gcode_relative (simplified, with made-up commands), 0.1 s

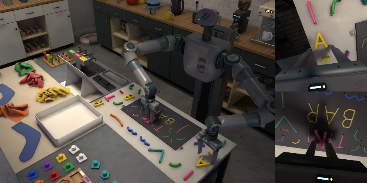R 570 -26 30, 0 -1 -100, -1 100 -1, 33. L 570 447 44, -1 0 -100, -13 -99 0, 88. Base. Camera 1480 905 1171, -54 -62 -57, -75 66 -1

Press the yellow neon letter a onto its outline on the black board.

T1 G91 G1 X-0.3 Y0.1 Z-6.6 A0.0 B0.0 C0.0 S19.7
T2 G91 G1 X-0.2 Y0.1 Z-3.7
